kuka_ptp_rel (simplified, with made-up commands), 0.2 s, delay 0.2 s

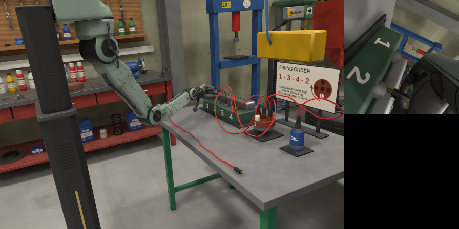R joints -23 28 71 -12 -17 -67, 849 278 130, 93 -29 -22, 31 95 6, 5, tips 24 36 130, 24 66 131, 8 54 76, -14 52 67. Torso joints 602. Base. Camera -153 -1023 575, 43 85 -32, 88 -47 -8

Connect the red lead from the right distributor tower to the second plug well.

PTP_REL {A1 0.04, A2 0.09, A3 -0.65, A4 -0.26, A5 0.53, A6 0.29}
GRIP(0.0)
SET_thumb({thumb_x 0.0, thumb_y 4.3, thumb_z -2.8})
SET_index({index_x 0.7, index_y -4.8, index_z -3.4})
